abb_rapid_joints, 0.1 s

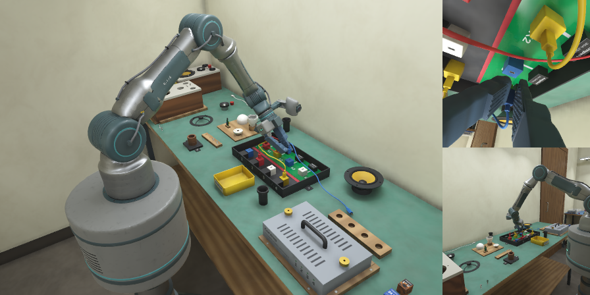R joints 5 54 94 -58 46 140, 614 -204 74, 0 -61 -79, 99 -11 8, 9. Torso joints 253. Base. Camera -368 -791 784, 62 60 -51, 65 -75 -10
MoveAbsJ [5.1,53.6,94.2,-58.4,45.7,139.9], vmax, fine, tool0;
g_MoveTo 8.9;
Set_torso [253.0];
Set_base [0.0,0.0,0.0];

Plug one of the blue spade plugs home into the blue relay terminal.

g_MoveTo 0.0;
Set_base [0.1,0.0,0.0];
